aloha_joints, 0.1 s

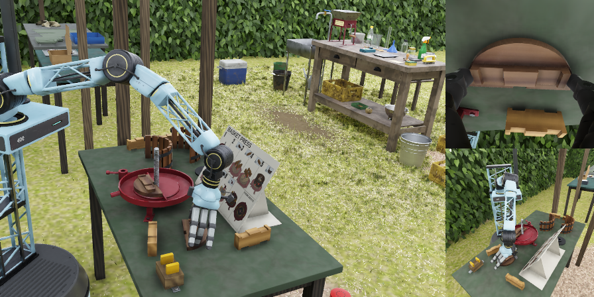R joints -12 69 -20 62 13 65 56, 856 0 37, -23 -12 -97, 48 -87 -1, 133, tips 0 -78 176, 30 124 157, 0 78 178, -30 122 160. Torso joints 534. Base. Camera 1347 -1261 909, -28 88 -38, 94 33 6
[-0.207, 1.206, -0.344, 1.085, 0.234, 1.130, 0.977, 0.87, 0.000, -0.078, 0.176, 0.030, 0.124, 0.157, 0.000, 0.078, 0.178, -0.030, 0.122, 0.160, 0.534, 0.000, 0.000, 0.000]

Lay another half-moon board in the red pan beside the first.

[-0.205, 1.207, -0.342, 1.082, 0.236, 1.132, 0.975, 0.75, 0.000, -0.052, 0.180, 0.030, 0.117, 0.163, 0.000, 0.031, 0.179, -0.030, 0.116, 0.165, 0.534, 0.000, 0.000, 0.000]
